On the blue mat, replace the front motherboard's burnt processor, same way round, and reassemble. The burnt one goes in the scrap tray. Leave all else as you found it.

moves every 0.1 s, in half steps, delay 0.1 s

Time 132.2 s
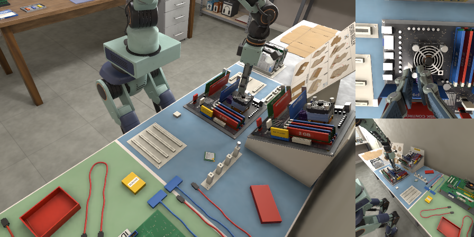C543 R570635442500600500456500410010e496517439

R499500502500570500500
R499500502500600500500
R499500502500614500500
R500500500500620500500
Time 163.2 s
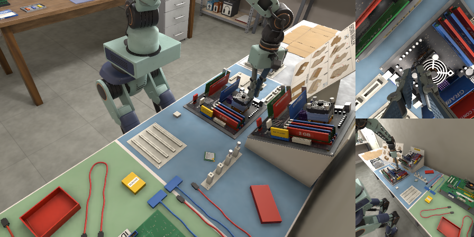C543 R579635434500600500410500457010e503520438

R500500500500412500500
R500500500500448500500
R500500500500482500500
hold
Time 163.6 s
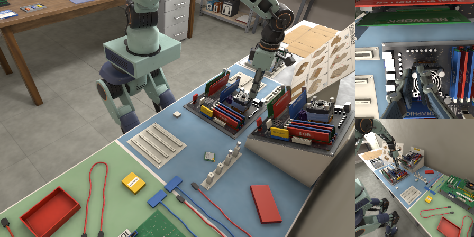C543 R579635434500600500452500412010e500524432

hold
R500500500500516500510
R500500500500536500508
R500500500500570500500
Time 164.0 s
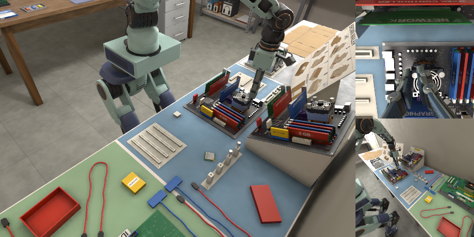C543 R579635434500600500450500414011e500524432

R500500500500602500500
R500500500500616500500
R500500500500618500500
R500500500500618500500
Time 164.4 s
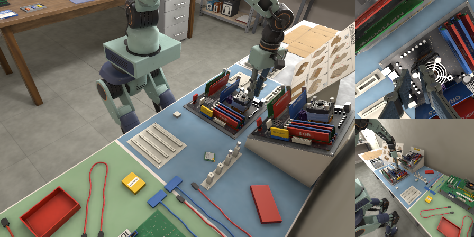C543 R579635434500600500406500465018e503520439

R500500500501618498500
R499500502501618498500
R500498500500616500500
R502498501500618500500
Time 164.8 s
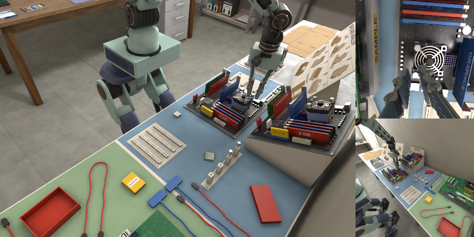C543 R579635434500600501414500551018e506516447

R500500500500616500500
R498500499500616500500
R500500500500618500500
R502500501500618500500
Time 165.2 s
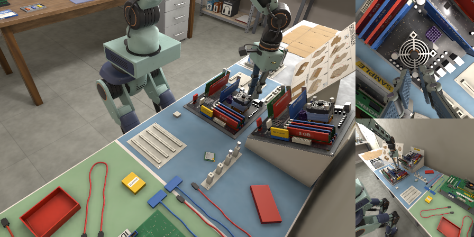C543 R579635434500600500485500599018e509514454

R500500500501616498500
R500500500501618498500
R500500500502618501500e510498520
R500500500502618501500
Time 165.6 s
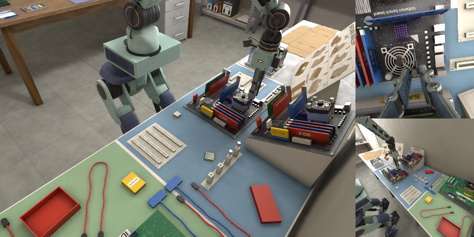C543 R579635434500600500567500574018e512513460

R498500499500616500500
R499500502500618500500
R500500500500618500500
R500500500501618498500
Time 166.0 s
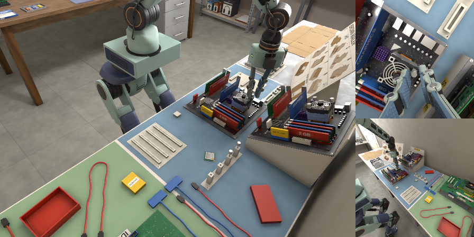C543 R579635434500600500600500494018e515513465

R500500500501618498500
R500500500500620500500
R500502500502616501500
R500502500502618501500
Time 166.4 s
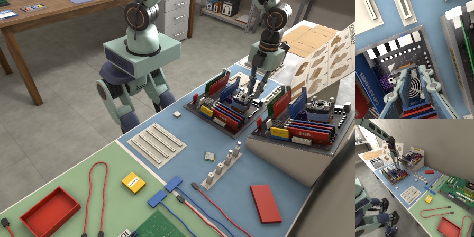C543 R579635433500600500557500418018e518513471

R500500500500616500500
R502500501500604500500
R500500500500584500482
R500500500500536500500
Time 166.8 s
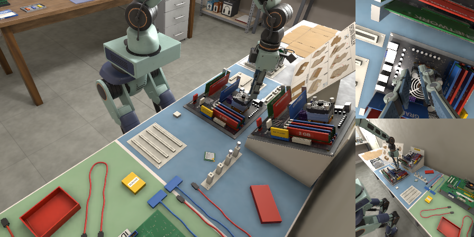C543 R579635434500600500476500403018e521514477

R500500500500482500500
R498500499500434500500
R498500499500398500500
R498498499498384499500
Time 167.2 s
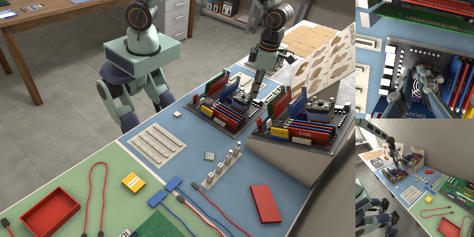C543 R579635434500600500481500402010e521514477

R498498499498384499500
R498498499497382500500
R500498497497380500500
R500496497498384499500e483498467
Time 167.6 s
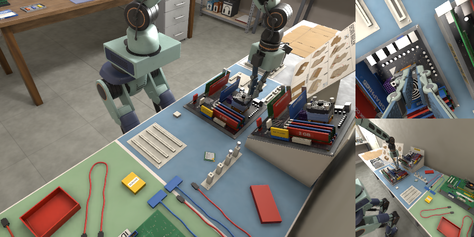C543 R579635434500600500564500423010e518513471

R500496497500384500500
R501496496498382499500
R501496496498380499500
R502496497498382499500
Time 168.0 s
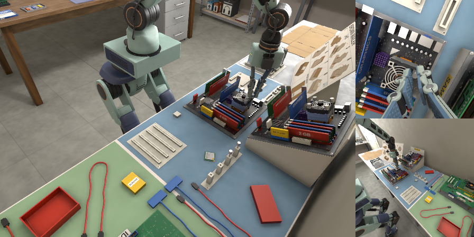C543 R578635434500600500600500501010e514513465

R502496497498382499500
R502496497498382499500
R502494497498384499500
R504494498498382499500
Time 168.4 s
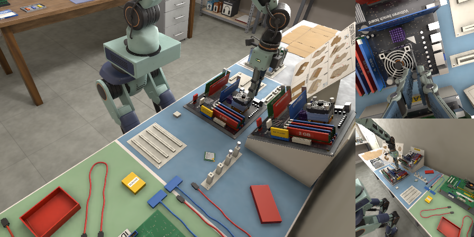C543 R578635434499600501561500579010e512513459

R504494498498382499500
R504494498498382499500
R504494498498384499500e483506467
R504494501498384499500
